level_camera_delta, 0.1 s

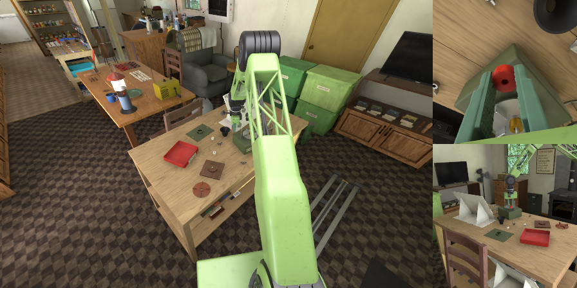R 119 761 957, -1 100 0, -3 0 100, 24. Base. Head -8 43. Camera 892, 0 68 73, 100 0 0

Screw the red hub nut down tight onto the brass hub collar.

R521494508501464500490 B500500500 E499500
